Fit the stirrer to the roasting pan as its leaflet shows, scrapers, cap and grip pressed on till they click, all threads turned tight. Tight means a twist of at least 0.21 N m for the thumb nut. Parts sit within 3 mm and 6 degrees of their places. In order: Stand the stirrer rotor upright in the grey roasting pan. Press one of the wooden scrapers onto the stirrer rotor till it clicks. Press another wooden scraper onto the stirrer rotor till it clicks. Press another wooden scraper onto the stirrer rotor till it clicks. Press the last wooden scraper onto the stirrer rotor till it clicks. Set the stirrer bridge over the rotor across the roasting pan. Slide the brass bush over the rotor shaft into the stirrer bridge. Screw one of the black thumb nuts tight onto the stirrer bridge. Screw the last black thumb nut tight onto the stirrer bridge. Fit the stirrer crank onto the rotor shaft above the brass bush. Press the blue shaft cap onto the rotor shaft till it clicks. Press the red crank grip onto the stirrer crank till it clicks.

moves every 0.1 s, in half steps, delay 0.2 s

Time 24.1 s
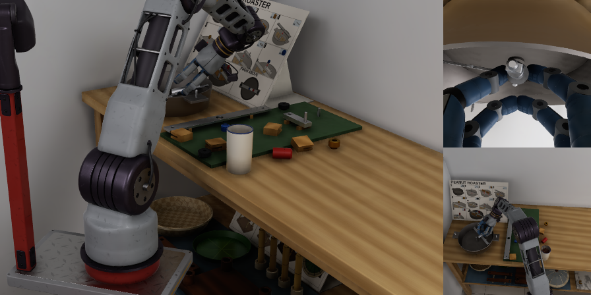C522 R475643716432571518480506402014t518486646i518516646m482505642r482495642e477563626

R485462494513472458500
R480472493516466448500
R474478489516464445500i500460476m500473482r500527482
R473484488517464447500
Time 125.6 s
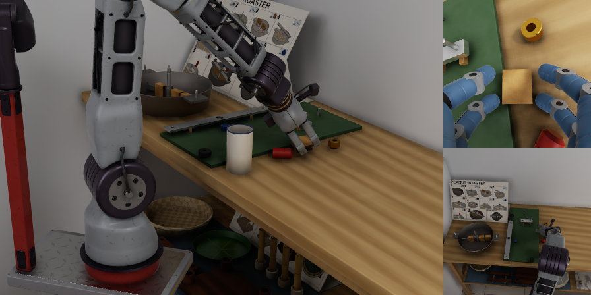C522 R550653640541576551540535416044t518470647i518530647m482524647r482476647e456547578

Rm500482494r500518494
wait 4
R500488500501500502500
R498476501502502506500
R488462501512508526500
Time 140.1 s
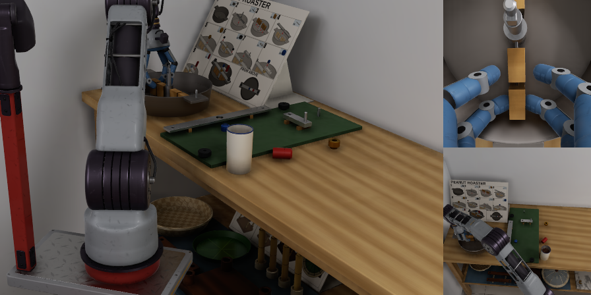C522 R457650732515597480417501444034t518475646i518525646m482514644r482486644e450577650

Rm500509500r500489500
Rm500504503r500495503
Rm500499503r500499503
Rm500497503r500502503
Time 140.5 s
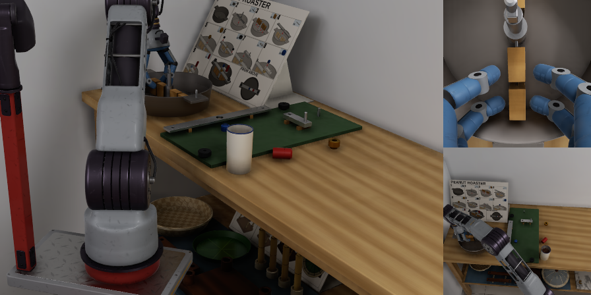C522 R457650732515597480417501444034t518475646i518525646m482524642r482475643e450577650

Rm500498502
hold
Rm500500501
hold
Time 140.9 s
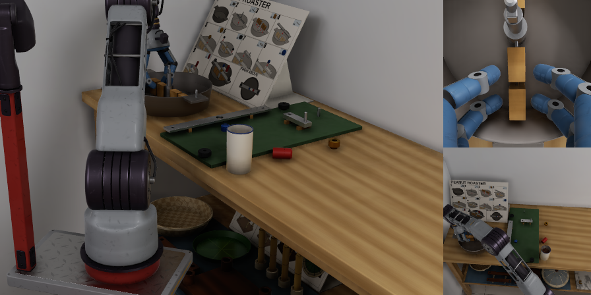C522 R457650732515597480417501444034t518475646i518525646m482523646r482475646e450577650

hold
R500478500t500503500i500497500m500498500r500502500
R500456500t500505500i500496500m500496500r500504500
R500460500i500496500m500496500
R502478499t500505500i500496500m500496500r500504500
R502488499t500505500i500496500m500496500r500504500
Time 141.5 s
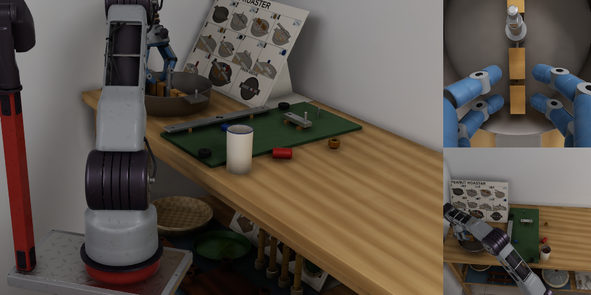C522 R457644732515597480418501443028t518478646i518522646m482521646r482478646e450576650

R500492500t500505500i500496500m500496500r500504500
R500496500t500505500i500496500m500496500r500504500
R500496500t500505500i500496500m500496500r500504500
R500498500t500504500i500496500m500496500r500504500
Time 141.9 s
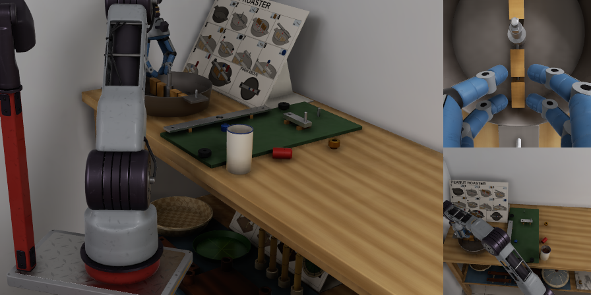C522 R457642732515597480417501443017t518484646i518518646m482516646r482482646e450576649

R500502500t500505500i500496500m500496500r500504500
R500504500t500504500i500496500m500496500r500504500
R500504500t500505500i500496500m500496500r500504500
R500506500t500505500i500496500m500495500r500504500
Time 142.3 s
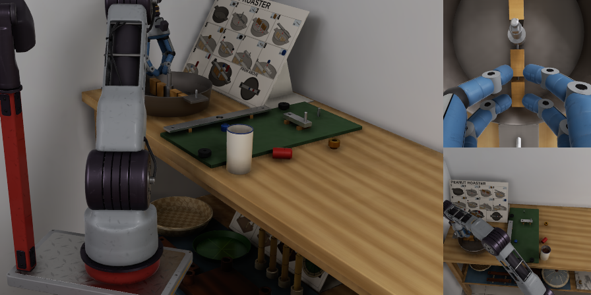C522 R457642732515597480417501443007t518490646i518513646m482512646r482487646e450576649

R500508500i500496500m500495500r500504500
R500510500i500495500m500495500r500504500
R500512500i500495500r500504500
R500518500i500495500r500504500
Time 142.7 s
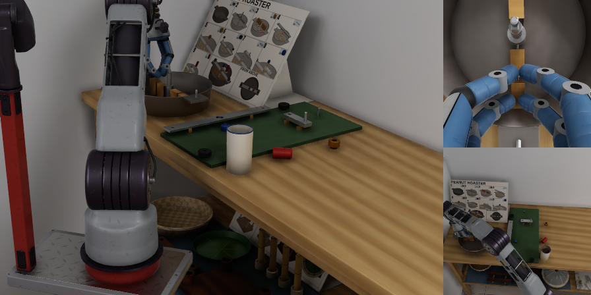C522 R457643732515597480417501444000t518495647i518509647m482507647r482491646e450576649

R502522499t500505498i500494497m500494497r500505498
R502522499i500494497
R502526499r500505498
R500526497m500495499
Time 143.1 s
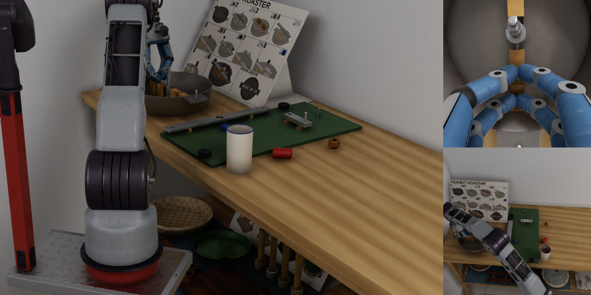C522 R457645732515597481417501444000t518495647i518507647m482505646r482493646e450576649

hold
R500516500
R500508500
R500500500t500504498i500495497m500496499
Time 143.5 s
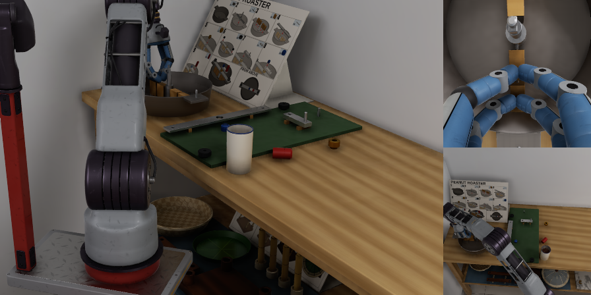C522 R457646731515597482417502444000t518495647i518508647m482505645r482492645e450575649

R498492501r500504499
R500486500t500503498
R500484500i500495498
R500490500m500496498
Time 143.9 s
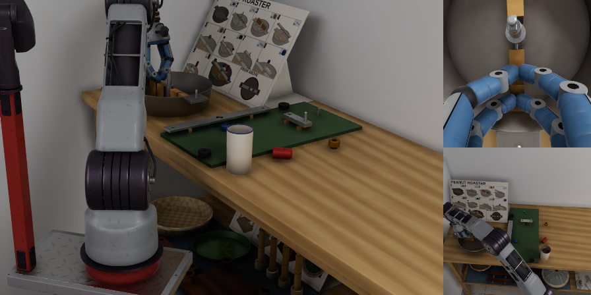C522 R457645731515597480417501444000t518496647i518508647m482505646r482492646e450576649

R500496500
Rr500504498
hold
R500498500i500496498m500497498
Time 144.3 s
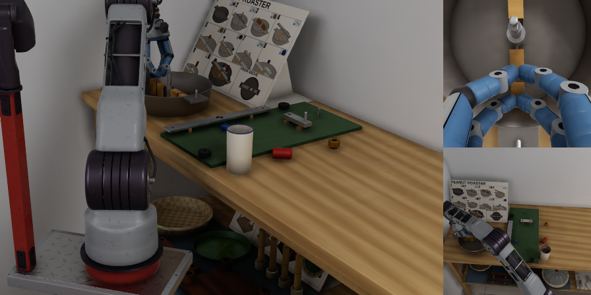C522 R457643732515597480417501443000t518495646i518508646m482505646r482492646e450576649

R502480499500506500500t500495500i500502500m500504500r500497500
R506458495502514499500t500483501i500514501m500516501r500486501
R521434479504528499500t500475501i500522501m500524501r500478501
R537418459507542500500t500480500i500520500m500521500
R555424440510554500500m500513500
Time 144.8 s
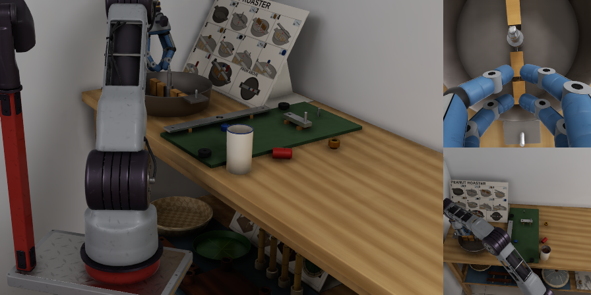C522 R459634730513597480412502453023t518480647i518519647m482517647r482481647e451574647

R565444430510560500500i500505500
R574462422512560499500i500501500
R576478418512560499500t500501500m500501500
R579492415509560498500i500499500m500499500
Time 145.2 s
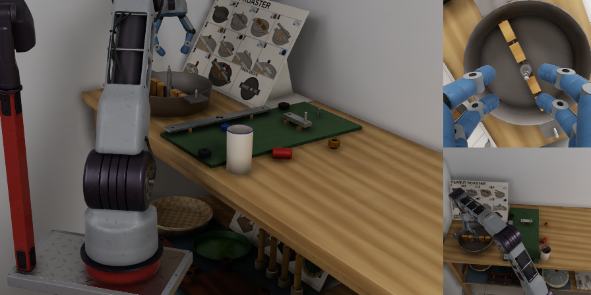C522 R472621715506599484400505495045t518470647i518531647m482530647r482470647e458562631

R577506416509560498500
R576520418512560499500m500499500r500501500
R574532419510560497500
R569548425509558498500
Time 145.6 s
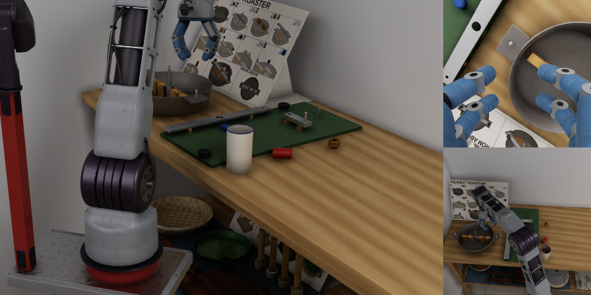C522 R489622697501600490409504541043t518471647i518530647m482529647r482470647e462553612

R560562434509554498500
R546574448509546498500
R532576463506538498500
R518564481504526499500
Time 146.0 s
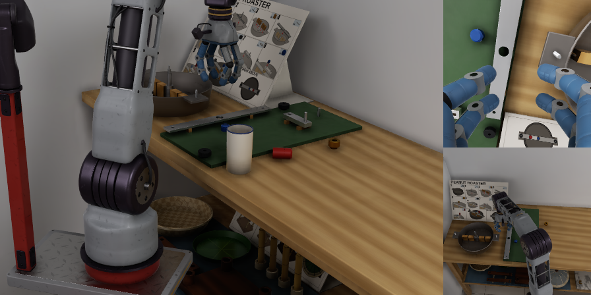C522 R502635683499600497433501574043t518471647i518530647m482529647r482471647e463550601

R507548492503516498500
R500526497502508499500
R500508500
hold
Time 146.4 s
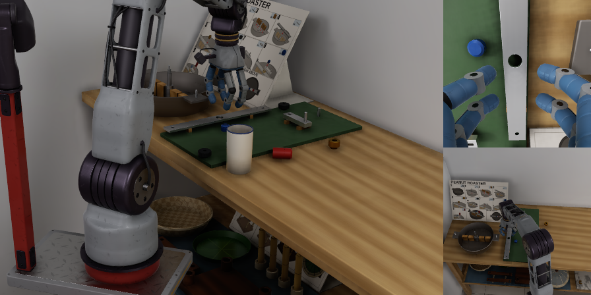C522 R505646680500600500444500583043t518471647i518530647m482529647r482471647e464550601

hold
R500514500
R502526499499498498500
R502532499
R500530500
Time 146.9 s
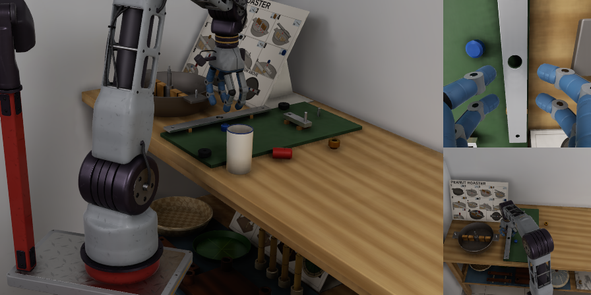C522 R505648680500600500444500583043t518471647i518530647m482529647r482471647e465551602

R500524500
R500518500
hold
hold
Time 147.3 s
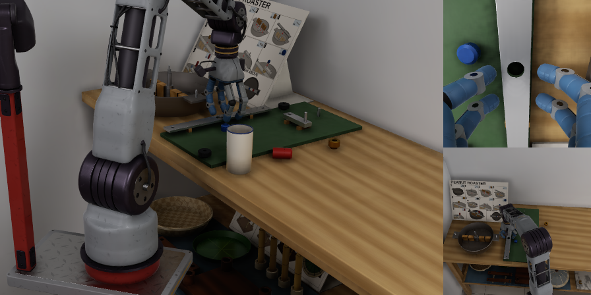C522 R505653680500600499443501582043t518471647i518530647m482529647r482471647e465551603

R500500500
hold
Rt500502500i500498500m500498500r500503500
Rt500505500i500494500m500495500r500506500
Rt500508500i500491500m500491500
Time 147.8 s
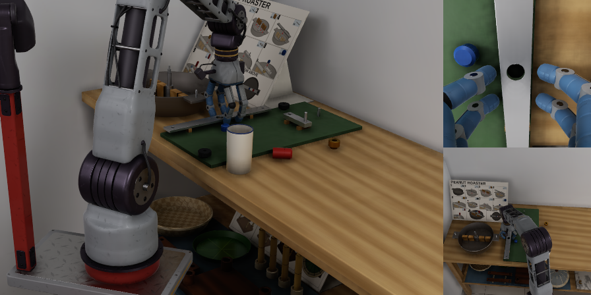C522 R505655680500600499443501582042t518471647i518529647m482529647r482471647e466551604

Rt500505500i500494500m500495500r500506500
Rt500505500i500494500m500495500r500506500
Rt500506498i500491497m500491497r500510497
Rt500519492i500472488m500472488r500528488
